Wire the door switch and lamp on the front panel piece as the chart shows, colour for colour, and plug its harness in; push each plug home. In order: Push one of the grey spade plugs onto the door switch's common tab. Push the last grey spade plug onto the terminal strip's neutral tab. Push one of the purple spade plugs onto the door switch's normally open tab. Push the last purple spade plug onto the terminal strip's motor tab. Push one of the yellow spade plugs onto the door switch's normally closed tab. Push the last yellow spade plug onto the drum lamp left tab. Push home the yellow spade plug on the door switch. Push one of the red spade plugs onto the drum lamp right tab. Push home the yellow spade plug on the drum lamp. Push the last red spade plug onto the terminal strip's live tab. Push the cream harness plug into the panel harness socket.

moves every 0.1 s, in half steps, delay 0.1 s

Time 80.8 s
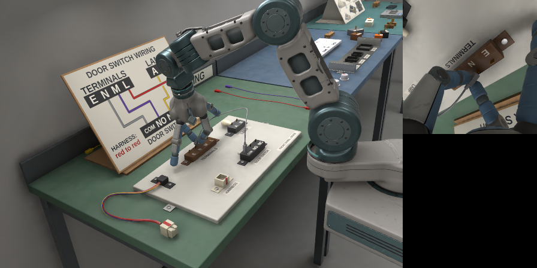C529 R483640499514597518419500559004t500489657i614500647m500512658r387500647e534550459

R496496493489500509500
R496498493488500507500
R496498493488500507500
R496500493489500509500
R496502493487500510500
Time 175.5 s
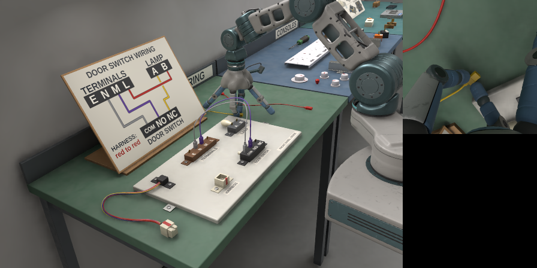C529 R518651562500600501463501407008t500487657i619500643m500514657r380500642e567555519

R508480509492496479500
R516476514492494475500
R529480520493488476500i501500499
R542486526494484483500
R560490536497482490500
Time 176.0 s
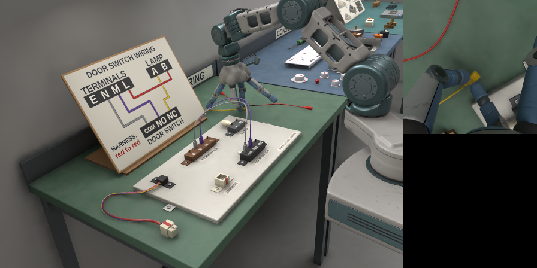C529 R522646565518598495469501405008t500487657i620500642m500514657r380500642e559560521

R570492542499478494500
R578496544501478495500
R584498542502478496500
R590498537501484497500
R594496532501488497500
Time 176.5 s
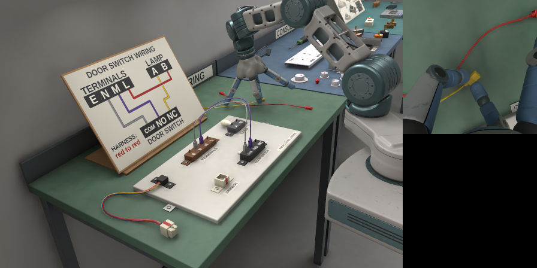C529 R541645576524597497487501401008t500487657i620500641m500514657r380500642e564558524

R593496523500494496500
R593496514
R596498507501504497500
R597498506501506497500e561486500
R596496500501508497500
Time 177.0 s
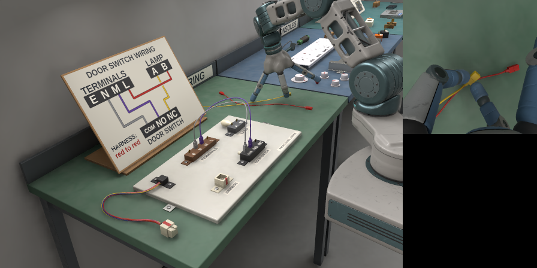C529 R566644582527596498492501400008t500487657i620500641m500514657r380500642e578553525

R597496495500512496500
R595496487498516497500
R593496483498520497500
R589496477501522497500
R579496473501522497500
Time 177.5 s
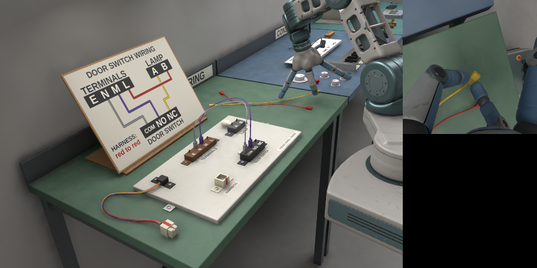C529 R592643580529596494480500402008t500487657i620500641m500514657r380500642e593549524

R565496477498520497500
R551498483498516497500
R535500488499510498500
R523498491500506500500
R510498497
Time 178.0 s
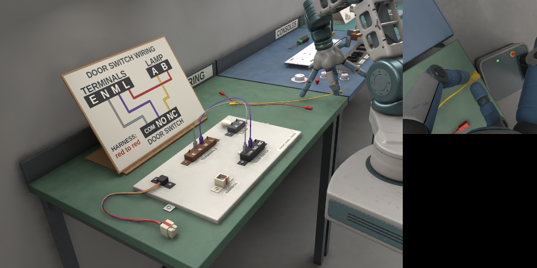C529 R608642575529595490464501407008t500487657i620500641m500514657r380500642e602546521

hold
R500500500
hold
R499500498
R496500493500504500500
R493498485499508498500
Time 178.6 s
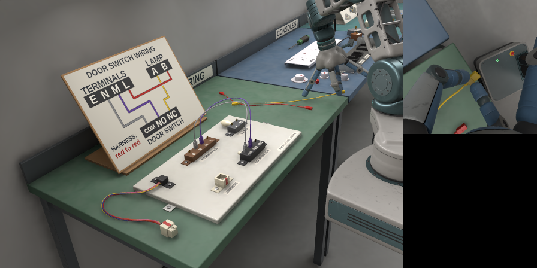C529 R609642574529595489463501407008t500487657i620500641m500514657r380500642e603546521

R490498476499514498500
R484496465499522498500
R478494452498528497500
R472494442497534495500
R464494433495540496500
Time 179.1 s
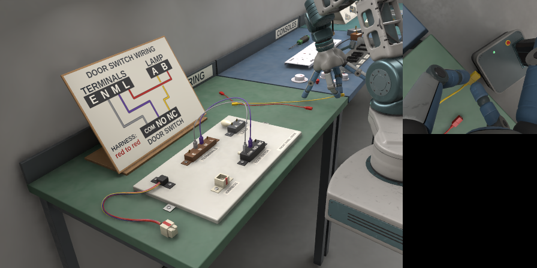C529 R605641565529594483446501416008t500487657i620500641m500514657r380500642e602544518

R457492425495544496500
R449492428496544498500
R442492432495542499500
R437492435495542499500
R435492439495540499500
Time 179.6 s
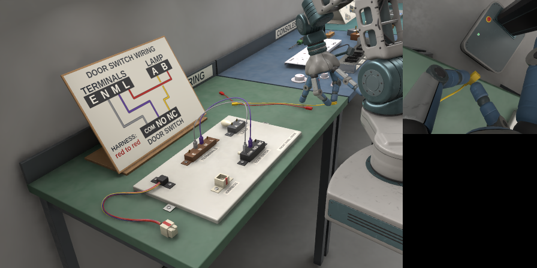C529 R592639546523593470418501442008t500487657i620500641m500514657r380500642e600539510

R431492441495540499500
R431492444495538499500e483494480
R427492446497536499500
R425492450496534498500
R421492454496532498500
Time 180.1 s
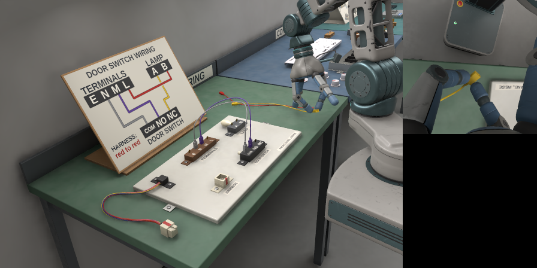C529 R574637530513591462404503474008t500487657i620500641m500514657r380500642e594537504

R419494458497528495500
R419494458497528495500
R417494459495528496500
R419494458496526498500
R420494457498524497500
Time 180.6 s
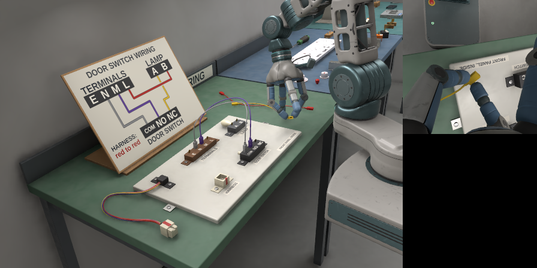C529 R552635518507590456400508500008t500487657i620500641m500514657r380500642e583537500

R422494452498520497500
R422496449500516496500
R426500444506516494500
R432504443516522492500
R448508452521534492500
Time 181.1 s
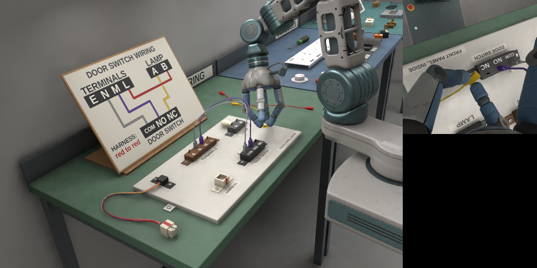C529 R532635505504591458402513517008t500487657i620500641m500514657r380500642e572537493

R466510467518544491500
R480510482513542494500
R489510490508534498500
R495508496504524500500
R497504499502516499500
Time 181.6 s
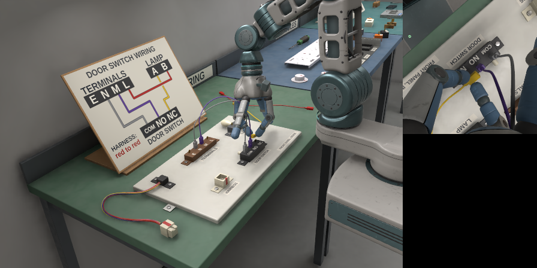C529 R525638498498595470415514551008t500487657i620500641m500514657r380500642e571535481

hold
R499500498
hold
hold
R500504500
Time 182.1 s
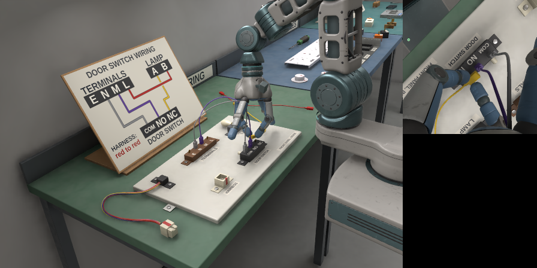C529 R524638498497595470418514555008t500487657i620500641m500514657r380500642e571535480

R503508501
R503510501
R500508500
R500508500
R500510500
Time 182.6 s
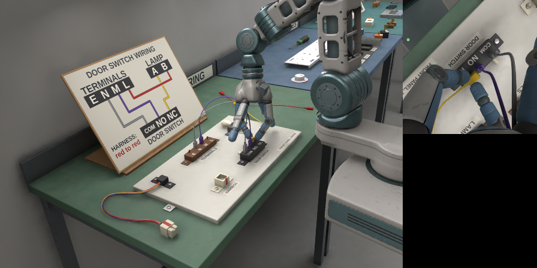C529 R524640498497595470417514555008t500487657i620500641m500514657r380500642e570535481

R502510499
R502508499
R502510499
R503510498
hold
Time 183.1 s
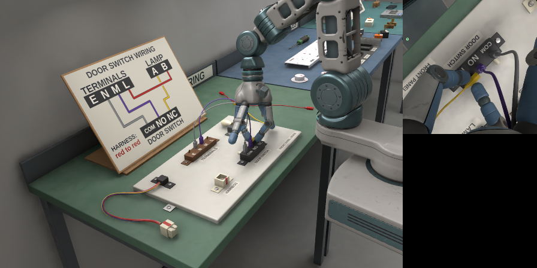C529 R524642498497595470417514555008t500488656i620500641m500515657r380500642e569535482

R502502499
hold
Rm500497499
hold
hold
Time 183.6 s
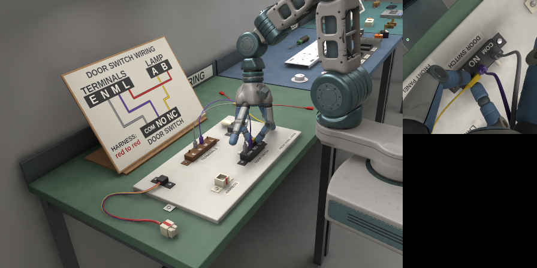C529 R525642498497595470417514555007t500488656i620500641m500515657r380500642e569535482

hold
hold
hold
hold
hold
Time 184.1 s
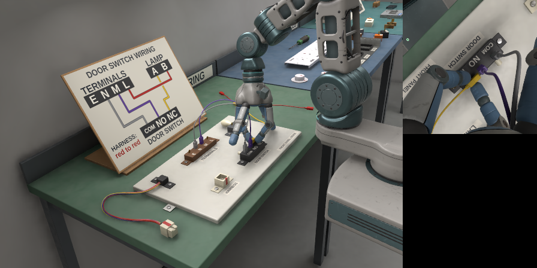C529 R525642498497595470417514555007t500488656i620500641m500515657r380500642e569535482

hold
hold
R499490498505492501500
R501480497508482502500
R503482493512468504500
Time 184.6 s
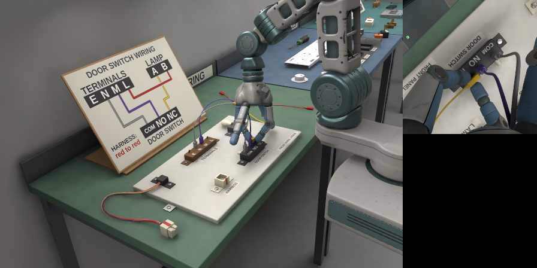C529 R525641498497596472415513552007t500488656i620500641m500514657r380500642e570535481

R503492493514458508500
R503498493516454511500
R505500492515456510500
R501504495510474505500
R499508498504490502500
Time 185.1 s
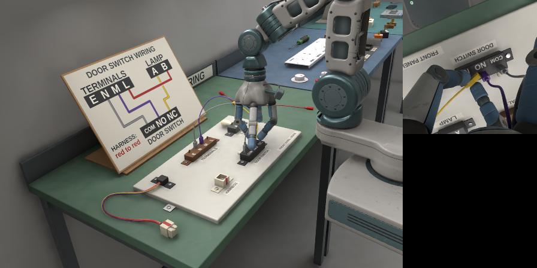C529 R526639496498599484402501518007t500488657i620500641m500514657r380500642e576535475

R500510500
R502508499
R499506498
R499506498
hold
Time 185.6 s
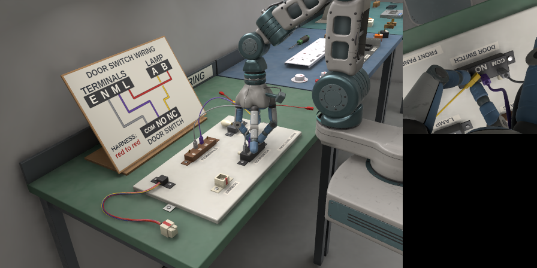C529 R525641496498599485401500517006t500488657i620500641m500513657r380500642e576534475

hold
hold
hold
hold
R500500500
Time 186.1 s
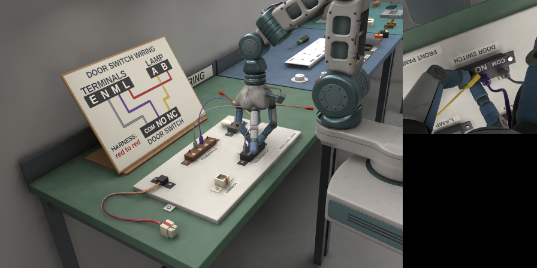C529 R525642496498599485401500517006t500488657i620500641m500513657r380500642e576534475

R500490500500502500500t500501500i499500500m500498499
R501480502503504498500t500502500i499500501m500497499r501500501
R504480507514516496500i497500502r502500501
R506488510526530493500i494500505r502500502
R507496512533540489500t500502499i496500503r502500502
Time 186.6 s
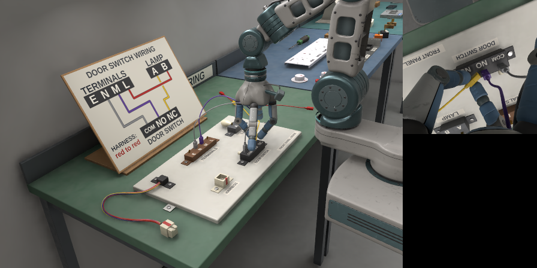C529 R526638497499600491403501525005t500488657i619500643m500513657r381500643e578535472

R508500514536542485500i495500503r505500503
R507502515533538485500i498500501r502500502
R505500511527530486500i497500502
R502500508517522490500r503500502
R501502506512514493500r501500500
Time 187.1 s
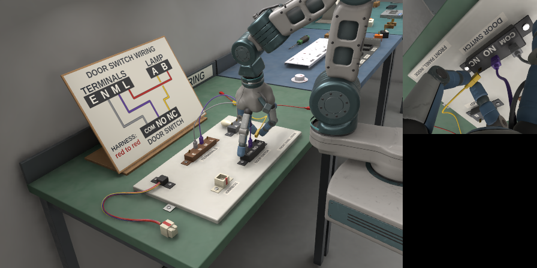C529 R528638501511598517416500555005t500489657i613500647m500513657r384500645e575535465

hold
Rr502500501
hold
hold
hold
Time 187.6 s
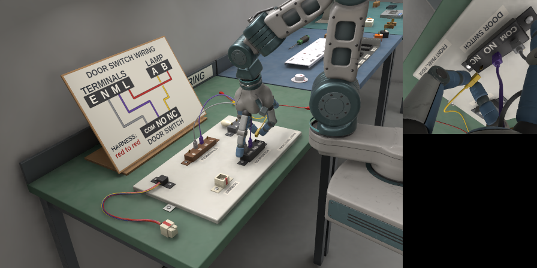C529 R528638502514597520419500559005t500489657i612500647m500513657r387500647e572535464

hold
hold
hold
hold
hold
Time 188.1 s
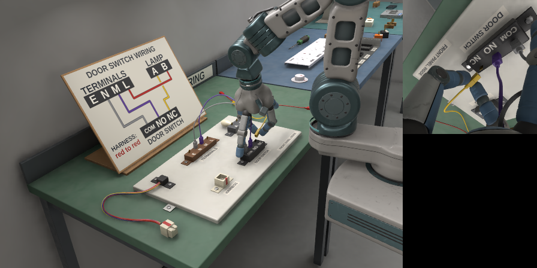C529 R528638502514597520419500558005t500489657i612500647m500513657r388500647e572535464

hold
R502504499
R502508496
R499508494
R496504493
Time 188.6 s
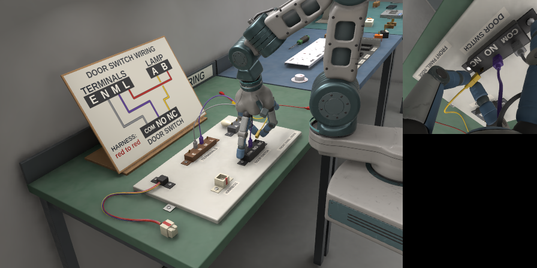C529 R528639501514597520419500558005t500489657i612500647m500513657r388500647e572535464

R494500494495500503500
R494496494490500506500
R494492494488500507500
R495492491490500506500
R495494491491502508500
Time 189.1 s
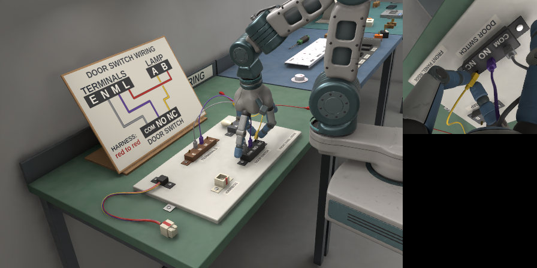C529 R527638499510599512419501558005t500489657i612500648m500513657r388500647e574535465

R495496491489500509500
R495498491488500507500
R493500492488500507500
R493504492488500507500
R496506493491500508500
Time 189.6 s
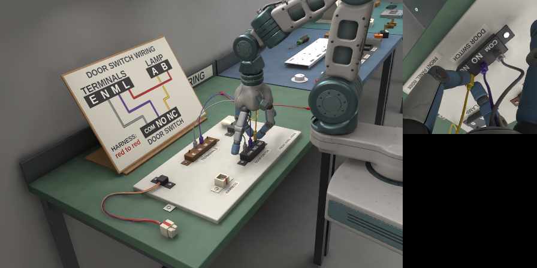C529 R525638497503600503419501558005t500489657i612500648m500513657r388500647e577535465

R498504497494500506500
hold
hold
hold
hold
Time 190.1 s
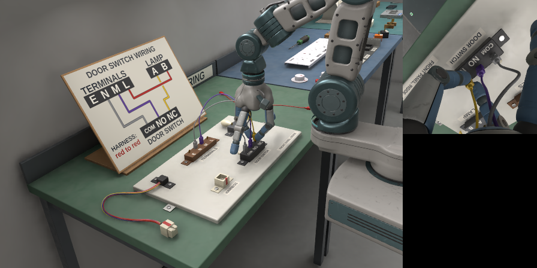C529 R525639496500600500419500558005t500489657i612500648m500513657r388500647e577535466

hold
Rt500505497i501500500m500490495r499500500
Rt500511494i498500501m500482490r502500502
R500498500t500516490i495500503m500475484r507500504
R501494502r505500503
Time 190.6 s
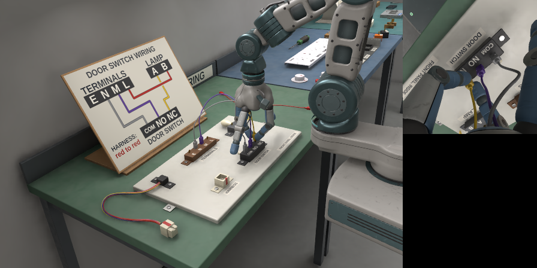C529 R525639496500600500419500558002t500490656i612500648m500512656r388500648e577535466

R502492508i493500504r505500503
R502490515i493500504r507500504
R503492512i492500504r507500504
Ri493500504r506500503
R500500500r504500502
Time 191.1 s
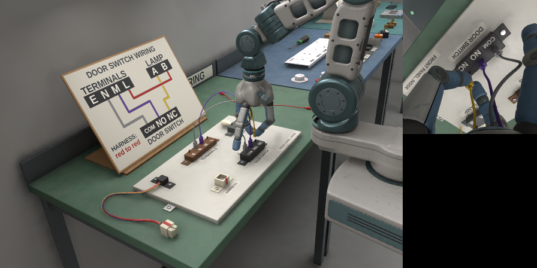C529 R525637498500600500419500558002t500490656i602500654m500511656r398500654e578535466

Ri497500502r504500502
hold
R502502499497500502500
R502504499492500507500
R503504498490500511500
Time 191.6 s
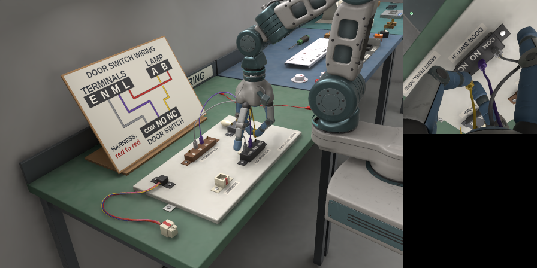C529 R525637498499600498419500558002t500490656i598500656m500511656r402500656e578535466

R503506498488500512500
R501506497490500511500
R502504499492502507500
R502504499496502505500
R500508500
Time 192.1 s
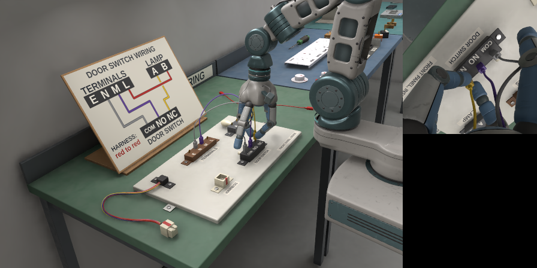C529 R525638497490599490419498559002t500490656i598500656m500511656r402500656e581535468

R500514500
R501518502
R503516501
R503512501
hold
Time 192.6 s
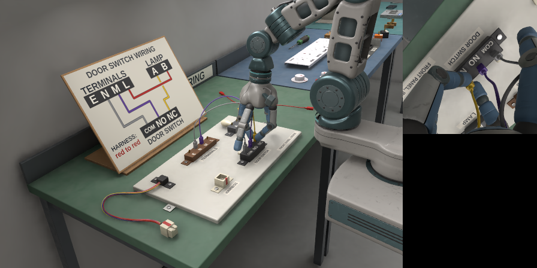C529 R525640497489599490419497559001t500491655i598500656m500511656r402500656e580535469

hold
R502506499t500510495i499500500m500482490r501500500
R500502500t500506497m500487493
R500502500t500504498m500491495
Rt500503499m500493497
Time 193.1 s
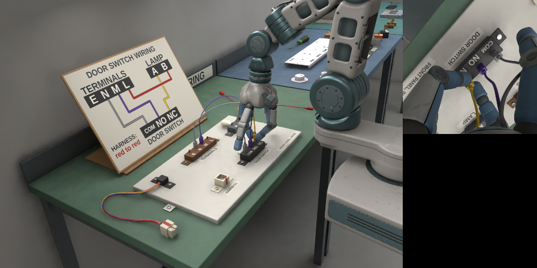C529 R525640497490599490419497559002t500490656i597500656m500512656r403500656e580535468

R502502499t500502500i503500499m500495498r497500499
Rt500501500i506500497m500497498r493500497
Rt500501500i509500495m500497499r490500495
Ri510500494m500498499r490500494
Ri510500494r490500494
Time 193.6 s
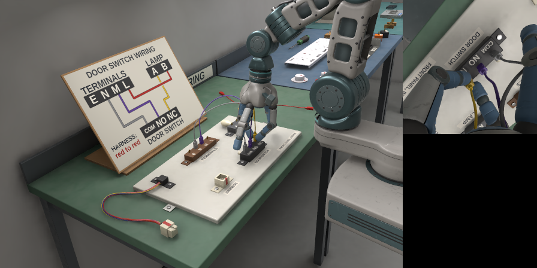C529 R525640497490599490419498559004t500489657i603500653m500513657r396500653e580535468

Rt500501500i509500494m500498499r491500494
Rt500501500i508500495m500499500r493500495
Rt500500499i506500496r494500496
Rt500500499i505500497r495500497
Ri503500497r496500497
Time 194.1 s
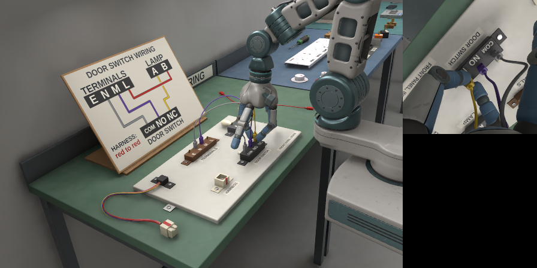C529 R526640497490599490419498559005t500489657i615500645m500513657r384500645e580535468

R500500500501498497500t500501500i503500498
R500496500502498496500i502500498r497500497
R500494500504500495500i503500497
R500490500504500495500r497500498
R500486500508500493500
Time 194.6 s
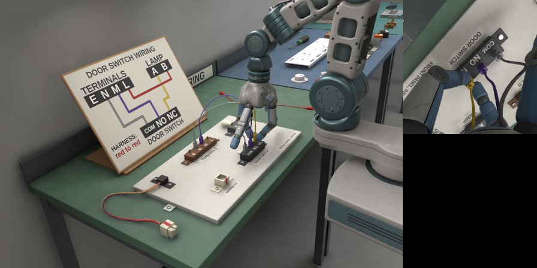C529 R526639497493599492419499559006t500489657i620500642m500514658r380500642e580535468

R501484502509500492500
R500484500510500489500
R498484501508500490500
R500490500506500494500
hold
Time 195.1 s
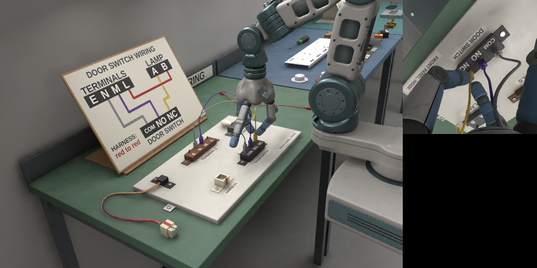C529 R526635498500600499419501559004t500489657i621500641m500513657r379500641e580535465

R500500500
Rt500503501i503500497m500496500r497500497
hold
Rt500500501m500498501
Rt500501499i500500499m500497499r500500499
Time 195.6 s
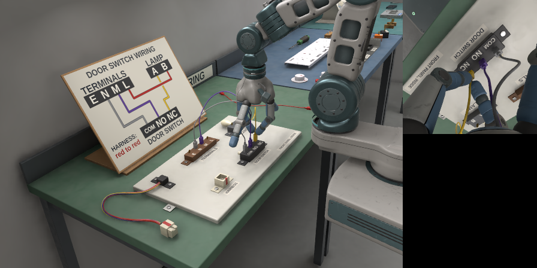C529 R526635497500600500419500559001t500491658i624500639m500511658r376500638e580535465

R500502500t500506497i499500501m500491495r501500501
Ri497500503m500490495r504500503
R499502498i495500504r505500504
Rr506500505
hold
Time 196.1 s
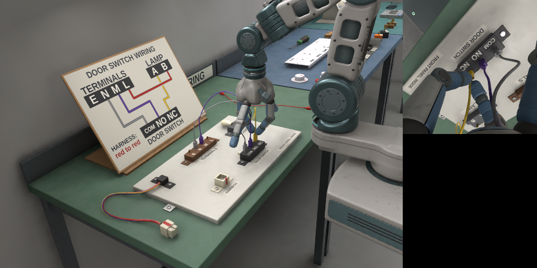C529 R526635497500600500419500559001t500491658i620500642m500511658r380500642e580535465

Ri497500503r503500503
hold
hold
R500510500i500500499r499500499
R499516498i503500498r497500498
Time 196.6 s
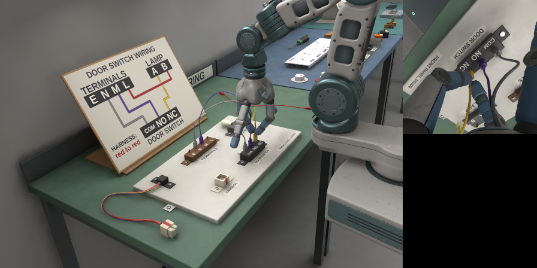C529 R526635497500600500419500559001t500491658i616500645m500511658r384500645e580535465

R501516497
Rt500507496i501500499m500489494r499500499
Rt500508496m500487493
hold
Rt500509495i496500503m500485492r504500503
R504516502t500510495i495500504m500484492r505500504
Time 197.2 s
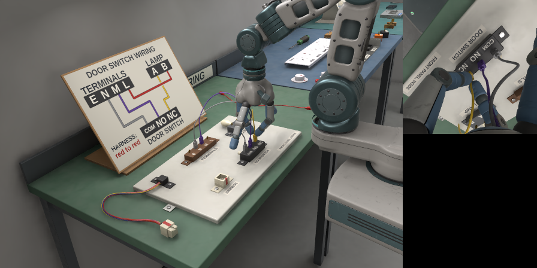C529 R525636497500600500419500558000t500491657i618500643m500511658r382500643e579535465

R505518501t500511494i494500504m500483490r506500504
R505518501i495500503m500482490r505500503
Rt500512493i496500502m500481489r504500502
Rt500513493i494500504m500479488r506500504
hold
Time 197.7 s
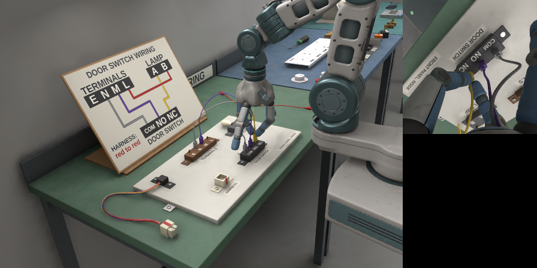C529 R525636497500600500419500558000t500491657i611500648m500511657r389500648e579535465

Rt500514492i494500504m500477487r506500504
R504520500t500515491i495500503m500476485r505500503
R504522500
R504522500t500517491i497500502m500474484r503500502
Rt500517490i497500502m500473483r503500502
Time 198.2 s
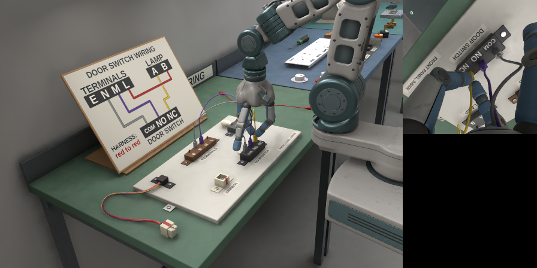C529 R526637497500600500419500559000t500491657i604500653m500510657r396500653e579535466

hold
hold
hold
hold
R501518495
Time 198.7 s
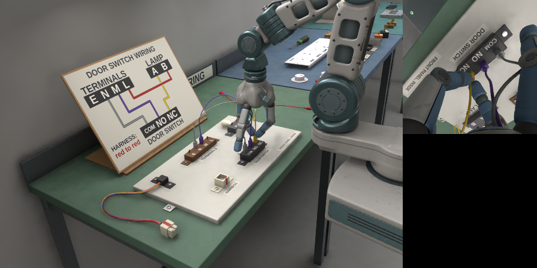C529 R526637498500600500419500559000t500492657i601500655m500510657r399500655e579535466

R499522494
hold
hold
R500524496
R500526496
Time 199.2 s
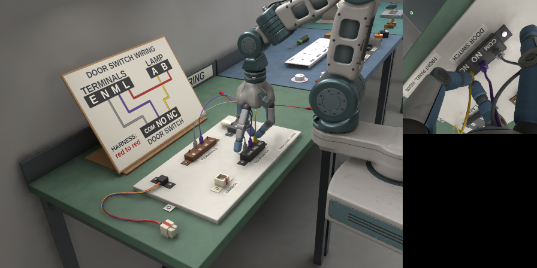C529 R526638497500600501419499559000t500492657i601500655m500510657r399500655e578535466

hold
hold
R501512497
R501500502
R501496502
R500496500
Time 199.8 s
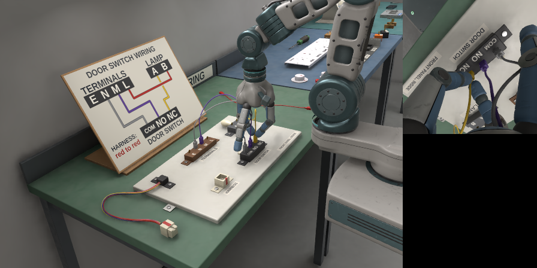C529 R526637498500600500419500559000t500491657i601500655m500510657r399500655e579535466

R500502500t500518489m500473482
R500506500
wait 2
Rt500516490i502500499m500476484r498500498
Rt500505495i511500493m500489492r489500493
Rt500494499i517500488m500504498r482500488
